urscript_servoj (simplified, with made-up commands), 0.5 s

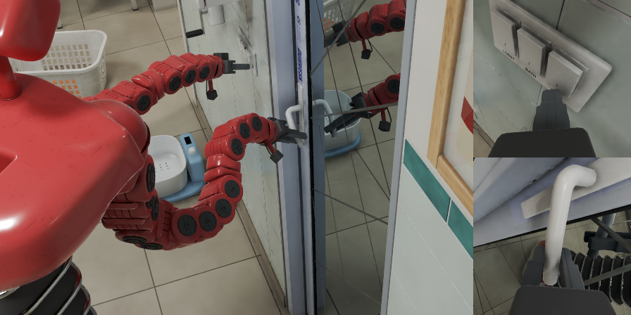R joints -22 8 24 22 12 -25 -15, 745 -256 1038, 71 -31 -64, 27 -71 65, 17. L joints -2 24 -7 4 -7 -10 22, 915 -1 1104, 84 -19 -51, -5 -96 29, 0. Torso joints 839. Camera -573 -894 2352, 61 40 -68, 47 -88 -9
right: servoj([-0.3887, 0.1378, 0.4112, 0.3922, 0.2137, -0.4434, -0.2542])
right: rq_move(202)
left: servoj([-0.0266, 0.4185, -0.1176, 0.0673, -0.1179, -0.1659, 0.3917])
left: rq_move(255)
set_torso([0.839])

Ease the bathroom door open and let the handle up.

right: servoj([-0.2918, 0.1092, 0.3366, 0.3738, 0.1839, -0.2998, -0.0634])
right: rq_move(253)
left: servoj([-0.0312, 0.4408, -0.1161, 0.0327, -0.1212, -0.1430, 0.4141])
left: rq_move(253)
